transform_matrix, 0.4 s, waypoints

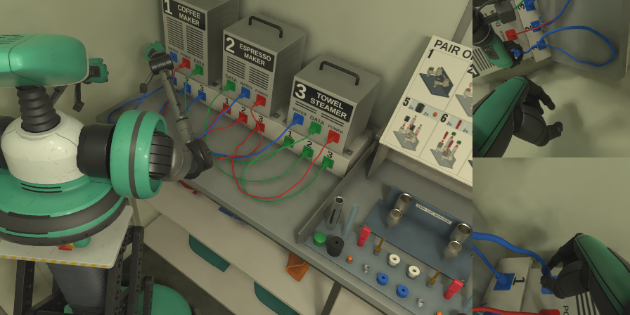R 690 -94 146, 71 -25 -66, 53 81 27, 3, tips 16 34 125, 16 59 126, 7 45 63, -10 43 56, -22 42 51. L 512 111 180, 61 61 -51, -56 79 27, 13, tips 15 -27 124, 16 -66 125, 7 -44 74, -10 -40 66, -21 -39 60. Base. Camera -602 -442 983, 71 3 -71, 9 -100 4
right matrix: -0.466 0.525 0.712 0.690 0.535 0.808 -0.246 -0.094 -0.704 0.266 -0.658 0.146; gripper: 0.003; thumb: 0.016 0.034 0.125; index: 0.016 0.059 0.126; middle: 0.007 0.045 0.063; ring: -0.010 0.043 0.056; little: -0.022 0.042 0.051
left matrix: -0.561 -0.557 0.612 0.512 -0.121 0.787 0.606 0.111 -0.819 0.266 -0.509 0.180; gripper: 0.013; thumb: 0.015 -0.027 0.124; index: 0.016 -0.066 0.125; middle: 0.007 -0.044 0.074; ring: -0.010 -0.040 0.066; little: -0.021 -0.039 0.060
base: 0.000 0.000 0.000

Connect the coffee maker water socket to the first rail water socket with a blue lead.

right matrix: -0.456 0.530 0.715 0.702 0.541 0.803 -0.251 -0.102 -0.707 0.272 -0.653 0.146; gripper: 0.000; thumb: 0.019 0.046 0.121; index: 0.018 0.048 0.122; ring: -0.011 0.044 0.055; little: -0.022 0.042 0.050
left matrix: -0.561 -0.557 0.612 0.511 -0.121 0.787 0.606 0.112 -0.819 0.266 -0.509 0.180; index: 0.015 -0.066 0.125; middle: 0.007 -0.044 0.075; ring: -0.010 -0.040 0.065
